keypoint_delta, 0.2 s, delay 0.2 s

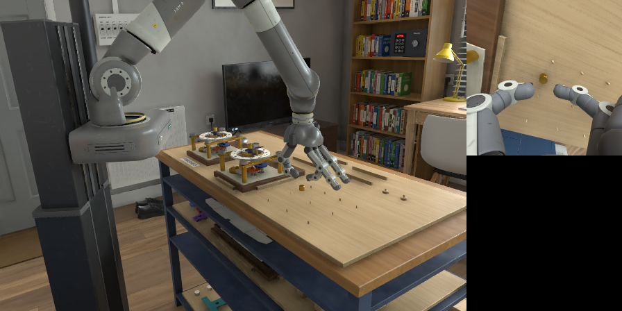R 191 409 1047, 0 100 0, 76 0 -65, 28, tips 0 -27 158, 30 125 157, 0 24 160, -30 125 157. Base. Camera 461, -1 30 95, 100 5 0

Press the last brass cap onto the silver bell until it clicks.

R500524500508500493491500507t500505500i500499501m500494500r500500499 B500500500
